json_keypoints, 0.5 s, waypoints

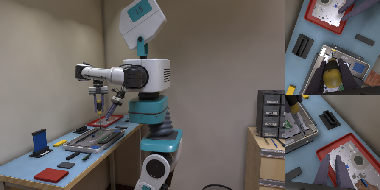R 458 -275 72, 40 47 -78, 76 -65 -1, 16. L 435 -122 152, 0 0 -100, -85 -52 0, 33. Base. Camera -278 1112 449, 30 -94 -14, -95 -30 -2
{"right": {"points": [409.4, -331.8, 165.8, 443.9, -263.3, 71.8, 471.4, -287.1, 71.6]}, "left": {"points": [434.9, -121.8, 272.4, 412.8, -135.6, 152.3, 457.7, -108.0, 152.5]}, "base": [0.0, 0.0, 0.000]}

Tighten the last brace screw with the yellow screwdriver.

{"right": {"points": [409.6, -332.0, 166.3, 444.1, -263.4, 72.2, 471.7, -287.2, 72.0]}, "left": {"points": [434.9, -121.7, 268.6, 414.4, -116.1, 148.5, 455.7, -127.9, 148.6]}, "base": [-0.1, 0.1, 0.000]}
